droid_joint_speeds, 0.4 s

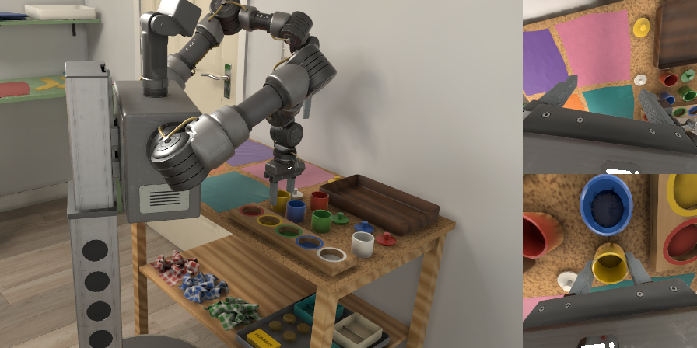R joints 121 -11 -123 105 -46 21 -89, 425 34 34, 0 0 -100, -91 -40 0, 56. L joints 137 22 -130 87 -74 44 146, 554 261 244, 0 0 -100, 0 -100 0, 110. Torso joints 595. Base. Camera -124 -1337 687, 31 88 -36, 95 -31 6

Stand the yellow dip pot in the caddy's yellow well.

[0.03, 0.02, 0.02, 0.00, -0.01, 0.04, -0.01, 0.54, 0.00, 0.00, 0.00, 0.00, 0.00, 0.00, 0.00, 0.00, 0.000, 0.000, 0.000, 0.000]
